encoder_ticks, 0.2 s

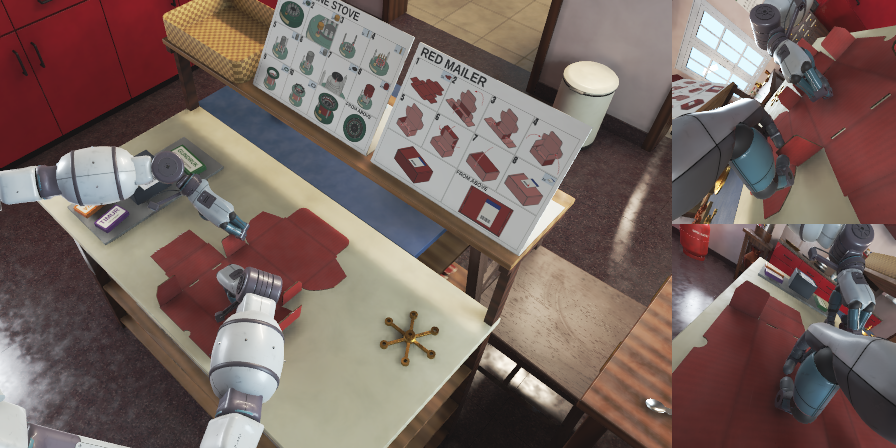R joints 41 29 -48 90 67 -57 -43, 617 -15 -2, 3 8 -100, 25 96 8, 0, tips 24 43 129, 27 72 132, 9 55 87. L joints 50 37 -52 78 98 -46 -84, 743 117 54, 35 -23 -91, -4 97 -26, 4, tips 24 -41 133, 27 -76 136, 9 -54 93. Torso joints 548. Base. Camera 181 -788 1302, 47 45 -76, 69 -72 0
2514,2377,1497,3067,2808,1401,1563,0,24,43,129,27,72,132,9,55,87,2621,2466,1458,2937,3159,1529,1093,4,24,-41,133,27,-76,136,9,-54,93,548,0,0,2048

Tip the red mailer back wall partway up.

2512,2373,1497,3058,2811,1407,1553,3,24,42,132,27,75,134,9,55,83,2619,2461,1459,2929,3156,1532,1084,4,24,-40,133,26,-76,136,9,-54,93,547,0,0,2048
